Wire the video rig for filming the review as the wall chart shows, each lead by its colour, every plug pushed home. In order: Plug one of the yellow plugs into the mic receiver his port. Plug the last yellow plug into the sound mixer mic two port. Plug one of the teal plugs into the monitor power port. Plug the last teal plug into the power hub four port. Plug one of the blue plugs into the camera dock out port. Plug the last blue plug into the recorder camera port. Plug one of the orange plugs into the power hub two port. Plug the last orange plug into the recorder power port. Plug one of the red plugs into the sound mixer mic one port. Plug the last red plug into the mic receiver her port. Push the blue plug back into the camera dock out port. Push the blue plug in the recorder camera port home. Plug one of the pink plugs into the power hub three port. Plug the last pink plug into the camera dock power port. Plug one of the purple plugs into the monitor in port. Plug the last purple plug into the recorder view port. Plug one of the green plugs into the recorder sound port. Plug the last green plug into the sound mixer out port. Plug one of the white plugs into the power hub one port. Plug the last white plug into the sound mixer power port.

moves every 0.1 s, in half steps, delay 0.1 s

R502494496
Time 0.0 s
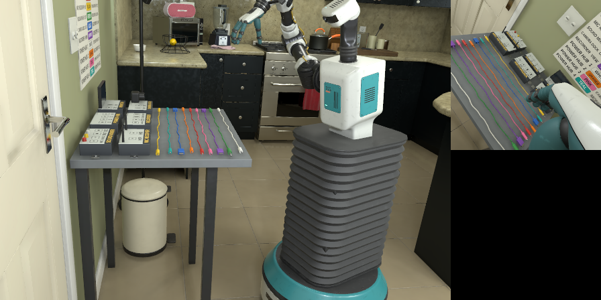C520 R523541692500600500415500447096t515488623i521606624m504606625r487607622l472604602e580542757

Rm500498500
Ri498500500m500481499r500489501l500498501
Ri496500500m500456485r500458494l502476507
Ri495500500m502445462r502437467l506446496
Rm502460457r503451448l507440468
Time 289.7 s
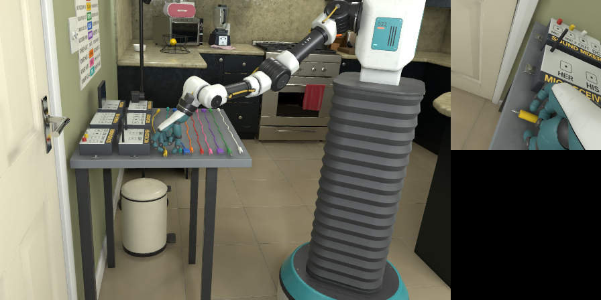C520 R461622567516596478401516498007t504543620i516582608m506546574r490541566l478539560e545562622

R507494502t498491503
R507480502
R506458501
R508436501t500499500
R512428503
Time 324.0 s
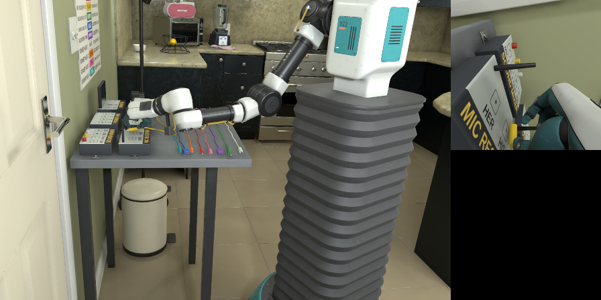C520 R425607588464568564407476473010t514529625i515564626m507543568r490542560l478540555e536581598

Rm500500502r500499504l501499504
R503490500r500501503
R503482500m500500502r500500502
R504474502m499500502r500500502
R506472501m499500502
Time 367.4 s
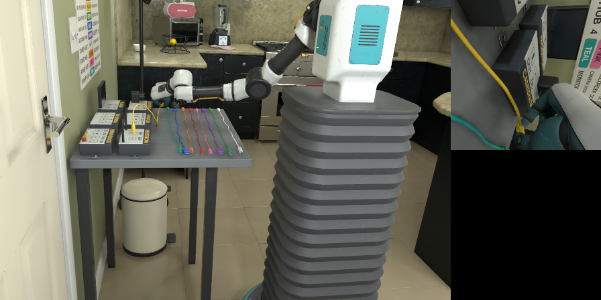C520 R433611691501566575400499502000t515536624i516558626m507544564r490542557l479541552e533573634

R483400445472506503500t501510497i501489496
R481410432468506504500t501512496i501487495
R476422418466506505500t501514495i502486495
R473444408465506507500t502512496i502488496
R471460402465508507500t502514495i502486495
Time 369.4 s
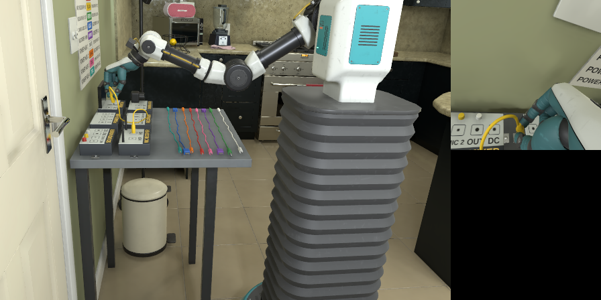C520 R404584596487595471405495529001t515535624i516557626m507545563r490543556l478542551e511560599

R481550422472506506500t502512496i502488495
R482554433475506507500t502514496i502486495
R485554441479504506500t502516495i503484494
R489546456484504505500t502518493i503483493
R493534465487502502500t503520492i504480492
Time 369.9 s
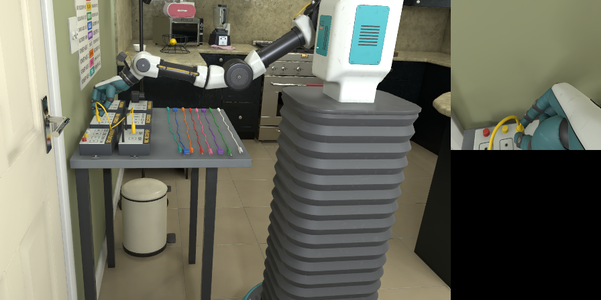C520 R397597576481584450406499534000t515536624i516557626m507545563r490543556l478542551e511558591

R498516481
Rt502513496i499485494
Rt506507498i491491496
Rt505504499i491494497
Ri498491496
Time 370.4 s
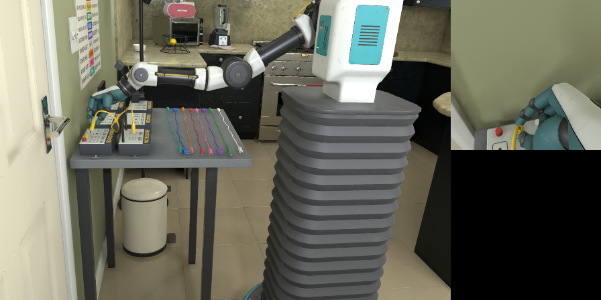C520 R396601573480582446406500535000t510538623i520557626m507545563r490543556l478542551e510557590

Rt501509498
R502498499t499509497
hold
hold
hold
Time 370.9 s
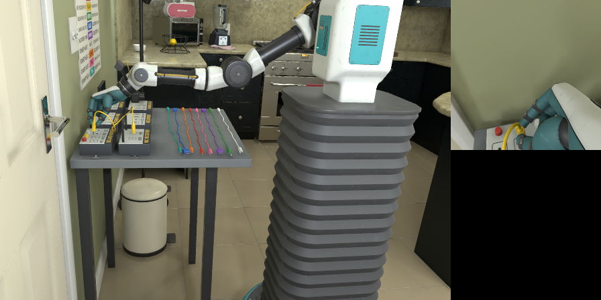C520 R396601573480582446406500535001t511535624i516556625m507545563r490543556l478542551e510557590

R502476499
R502454499
R503432500500502500500
R506422505
R508420524496504498500
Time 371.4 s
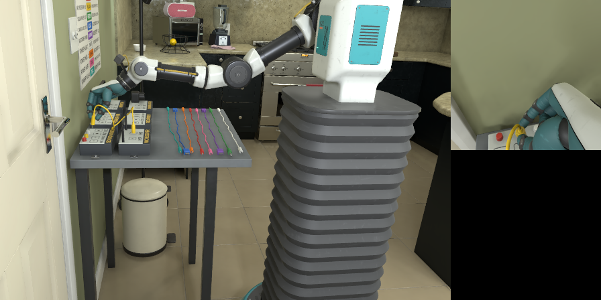C520 R396594573479582447407500536001t510535624i516556625m507545563r490543556l478542551e510557590

R511428547494508495500
R513452563492510493500t501510497i501490497
R514476565492510493500i501491497
R511492554494508495500
R509494541495506496500t503509498
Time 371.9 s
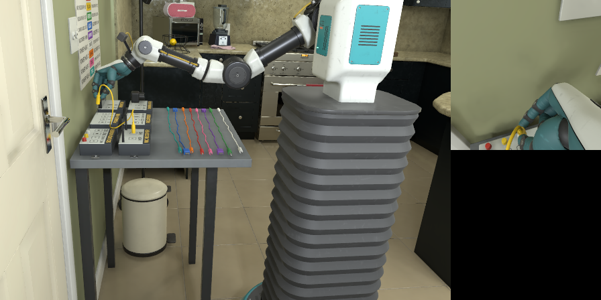C520 R398581584479580444409505542000t508536623i516556625m507545563r490543556l478542551e510558597

R506494521
R505496506
hold
hold
hold
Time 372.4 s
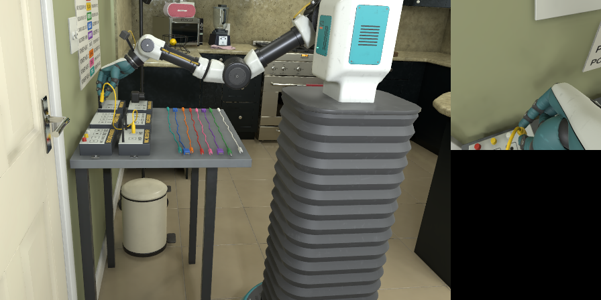C520 R399581590479579443410508544000t508536624i516556625m507545563r490543556l478542551e510559600

B500500508
B500500525
B500499542
B500499549
B500500545
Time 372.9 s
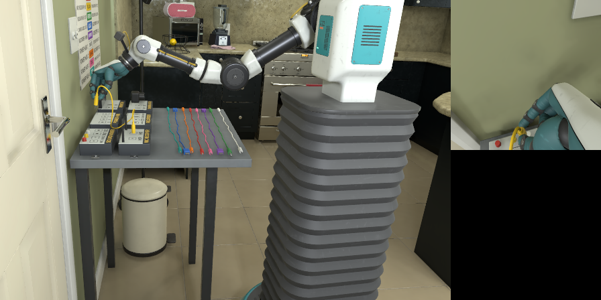C520 R397581571485579441406508534000t508536624i516556625m507545563r490543556l478542551e506559593

B500500529
hold
hold
hold
hold
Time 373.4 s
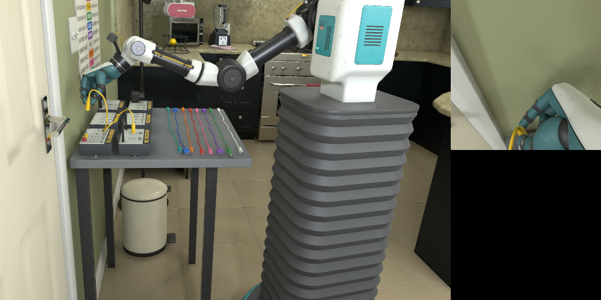C520 R396580561488579440405508530000t508536624i516556625m507545563r490543556l478542551e505559588

hold
hold
R502498523498504497500
R503506548495508494500
R503530560494510492500
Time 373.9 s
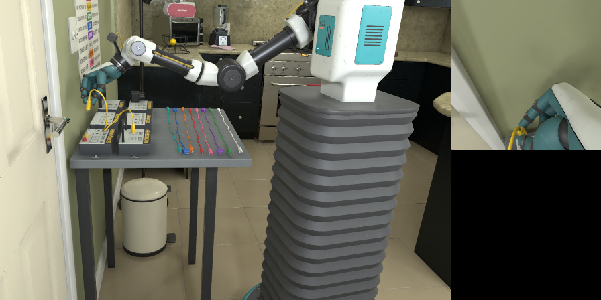C520 R396581564488579440405509531000t508536624i516556625m507545563r490543556l478542551e505559589

R504556552492508493500
R503572530
R503572510
R503562498t503510497i502490497
R505546496t503509497i501491497
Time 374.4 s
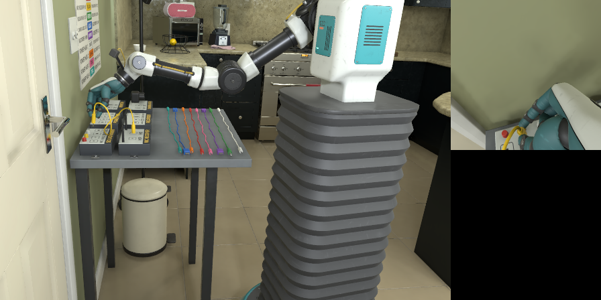C520 R396597573488577437407514535000t508536624i516556625m507545563r490543556l478542551e506562596

R503524498t503509498i501491497
hold
R503496500
hold
hold
hold
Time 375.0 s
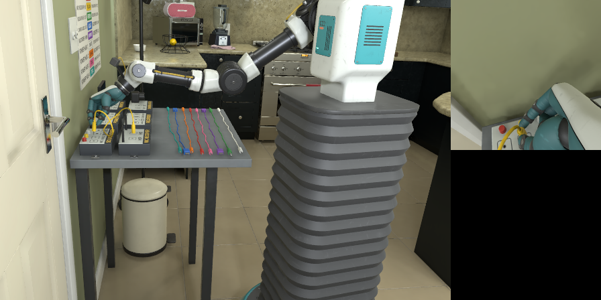C520 R396601573488577437407514535000t508536624i516556625m507545563r490543556l478542551e507563596

hold
R502496496
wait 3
R504494499502502499500
R504496499500502497500
R503496498500502497500
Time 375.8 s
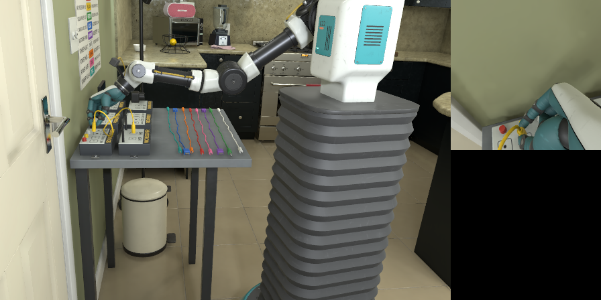C520 R396601572488577438408514535000t508536624i516556625m507545563r490543556l478542551e507562595

R502496499499504498500
R502496499499504498500
R503496500499504498500
R503496500500502497500
R504496499500502497500
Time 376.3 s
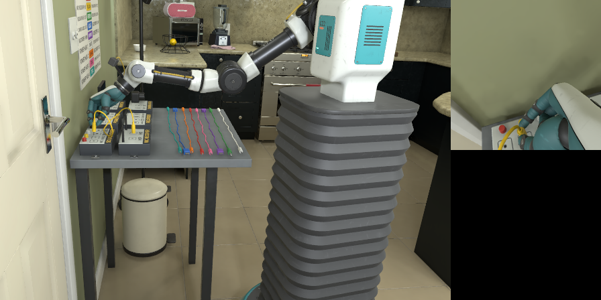C520 R396601572488577437409516538000t508536624i516556625m507545563r490543556l478542551e506562595

R504496499499504498500
R504496499499504498500
R502496499500504497500
R502496499500502497500
R502498499499502498500
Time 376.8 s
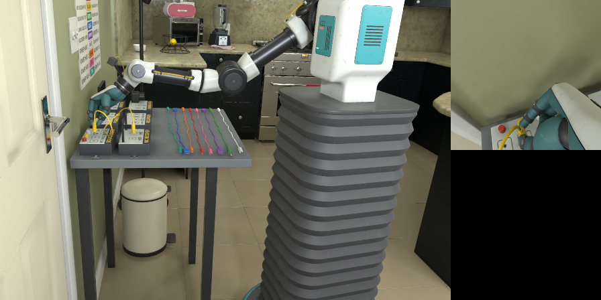C520 R396601572488577437410519540000t508536624i516556625m507545563r490543556l478542551e506562594

R504498499498504497500
hold
R504496499500504497500
hold
R502496499500502497500
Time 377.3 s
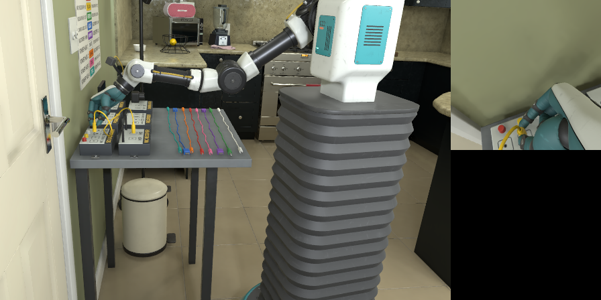C520 R396602572488577437412521542000t508536624i516556625m507545563r490543556l478542551e506561594

R502496499499504498500
R503496500498504497500
R504498499
R503496500500502497500
R504498499500504497500
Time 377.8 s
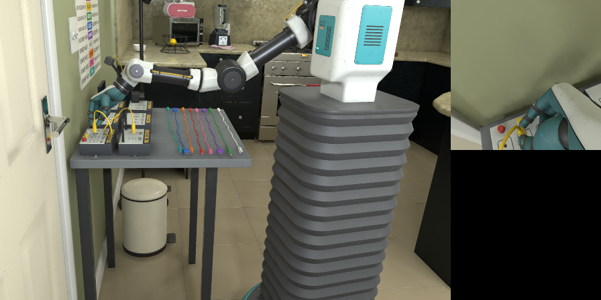C520 R396602573488576437413523544000t508536624i516556625m507545563r490543556l478542551e505561594

R504496499500504497500
R503496498499504498500
R503496498499502498500
R503498498500502497500
R503496500500502497500
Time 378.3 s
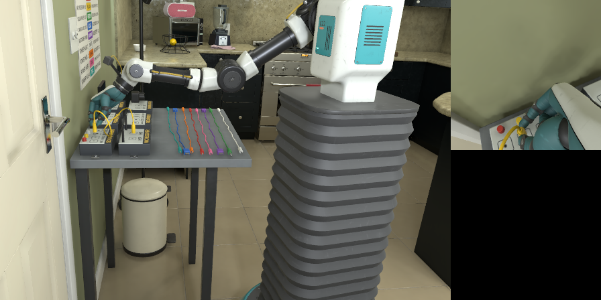C520 R396602573488576437415525547000t508536624i516556625m507545563r490543556l478542551e505560593

R502496499499502498500
hold
hold
hold
R503498500
R503500500500500503500
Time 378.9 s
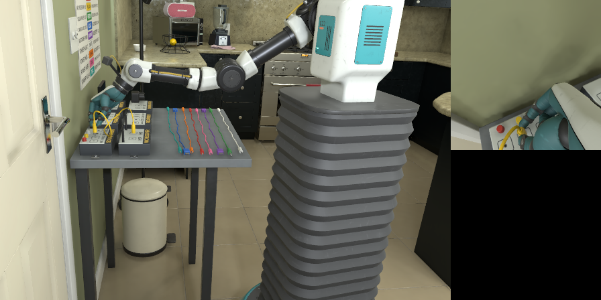C520 R396602573488576436416527548000t508536624i516556625m507545563r490543556l478542551e505560593

R503504500
R504504499
R504506499
R504504499
R506506498
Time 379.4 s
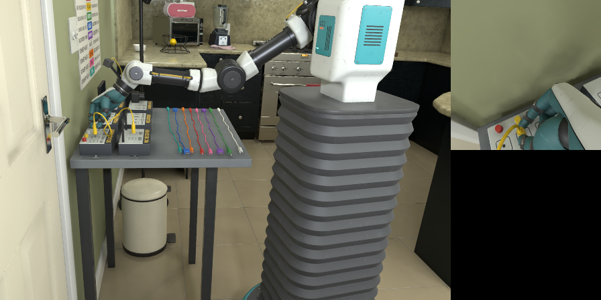C520 R396604573487576436416526548000t508536624i516556625m507545563r490543556l478542551e505560593

R507506500
R507508500t503510497i502491497
R506510501t502512496i502489496
R504510499t502514495i502487495
R503502498t507511496i502490496
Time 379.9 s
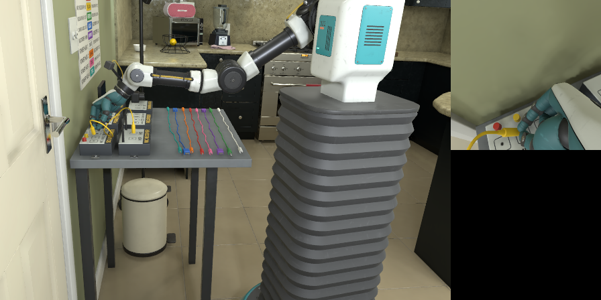C520 R397606573488576436416526548000t509542622i517549623m507545563r490543556l478542551e506561593

R502490496t508512496i502490495
R502486499t506498503i499503503m499498511r501497510l501498509
hold
Rt504501502i498501502r500499508
Rt503505499i500495498l500500501
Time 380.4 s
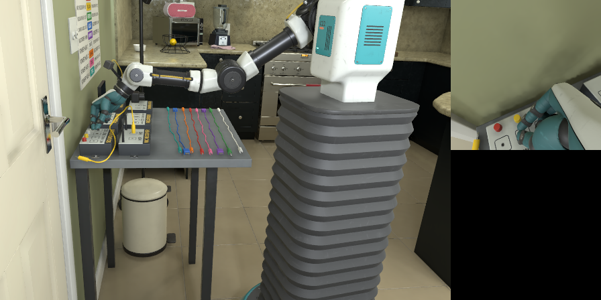C520 R397605573487576436416526548000t513540625i517552626m506543573r490540565l479539559e505561593

Rt503514495i502485495m500500498r500501498l500500498
Rt502506498i501495498m501500497r500500497
R503496498t502504499i500501500r500500497l500500497
Rt502507498i501496499
Rm500500498r500501498
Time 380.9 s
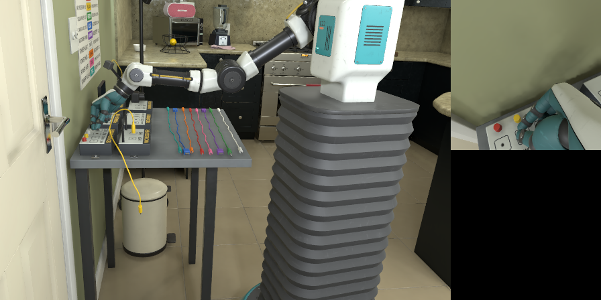C520 R397605573487576436416526548000t513541625i517552626m507543571r490540563l479539557e505561593

hold
Ri501495498l500501499
Rt502505498
hold
Rm500501499
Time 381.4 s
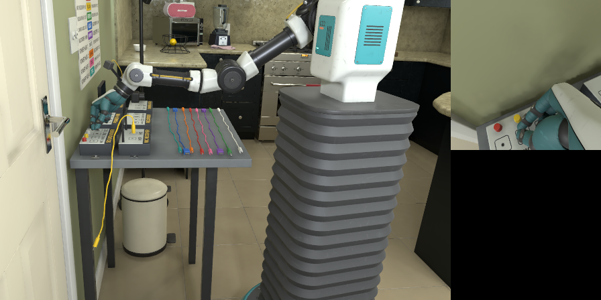C520 R397605573487576436416526548000t514541624i517552626m507543569r490541561l478540555e505561593

R503496500i500496499
Rr500500499
hold
Rt501504499
hold
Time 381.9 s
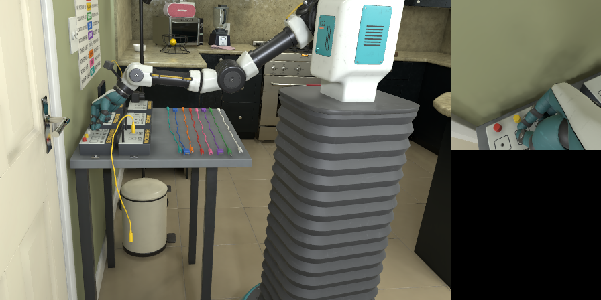C520 R397605573488576436416526547000t514541624i517552626m507544568r490541560l478540555e505561593

hold
hold
hold
Rt501504498i501497499
hold
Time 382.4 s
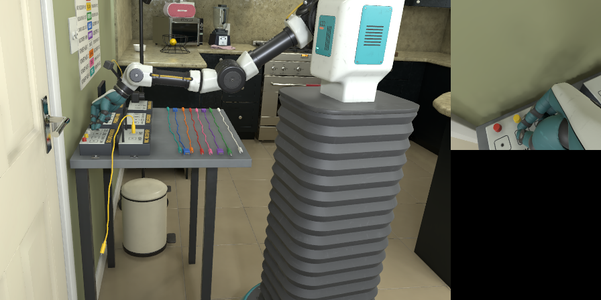C520 R397605573487576436416526548000t513541624i517552626m507544568r490541560l478540555e505561593

hold
hold
hold
hold
hold
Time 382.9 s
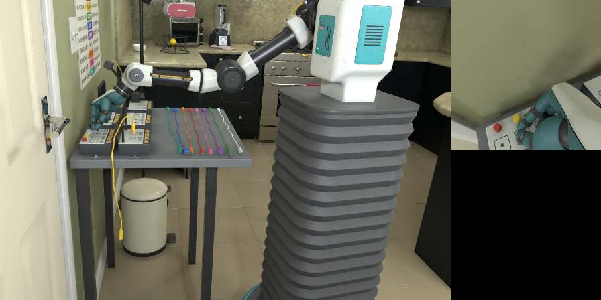C520 R397605573487576436416526548000t514541624i518552626m507544568r490541560l478540555e505561593

hold
hold
hold
hold
hold
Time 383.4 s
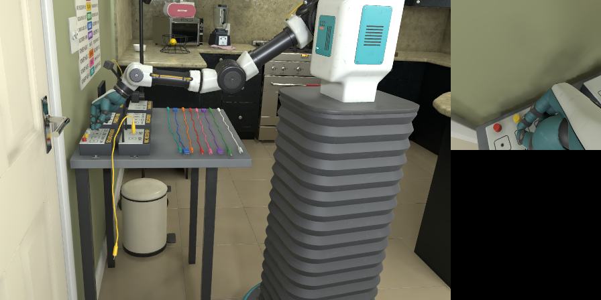C520 R397605573487576436416526548000t514541624i518552626m507544568r490541560l478540555e505561593

hold
hold
hold
hold
hold
